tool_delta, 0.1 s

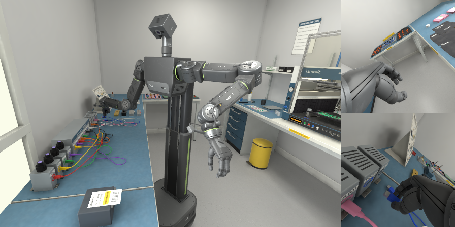R -611 527 1478, -10 100 0, -20 -1 98, 10, tips 12 29 104, 20 51 105, 6 51 105, -9 36 47, -18 35 43. L 170 362 485, -7 100 -5, -50 0 87, 26, tips 13 -20 104, 20 -59 106, 5 -59 105, -8 -34 56, -18 -33 50. Base. Camera 1394, 1 31 95, 100 -4 0

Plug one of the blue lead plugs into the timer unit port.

R534499512498501499490t501519493i499492496m499488495r500500500l501499501 L500500500 B500500500
